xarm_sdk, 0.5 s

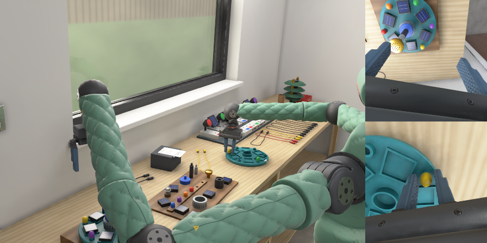R 881 -162 40, 0 0 -100, 87 50 0, 27. L 546 715 310, 0 0 -100, 0 100 0, 110. Base. Camera -465 1154 804, 76 -57 -31, -59 -81 4
right.set_servo_cartesian([880.8, -162.4, 39.5, 179.9, 0.2, 119.9])
right.set_gripper_position(210)
left.set_servo_cartesian([546.0, 715.0, 309.5, 180.0, -0.1, -179.9])
left.set_gripper_position(850)
base.move(0.0, 0.0, 0.0)

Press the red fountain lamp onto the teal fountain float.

right.set_servo_cartesian([868.9, -139.9, 77.6, 179.9, 0.2, 120.0])
left.set_servo_cartesian([545.7, 714.6, 309.8, 179.9, 0.0, -179.9])
base.move(-0.1, 0.1, 0.0)
